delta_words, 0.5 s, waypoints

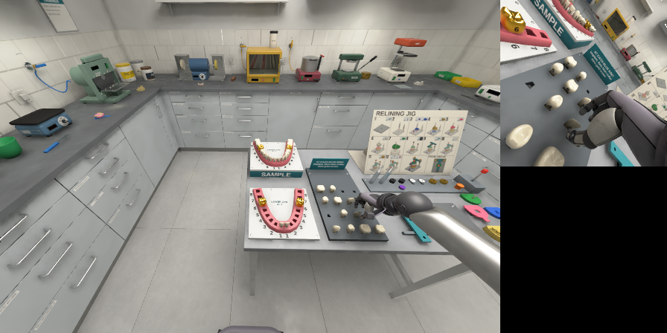R 399 532 343, 0 100 0, 2 0 100, 20, tips 13 17 105, 13 61 105, 6 37 62, -8 33 55. Base. Camera 567, 0 67 74, 100 0 0

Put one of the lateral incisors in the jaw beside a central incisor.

R down 19 away 1 close 11t500508500i500492500m500500500r500500500
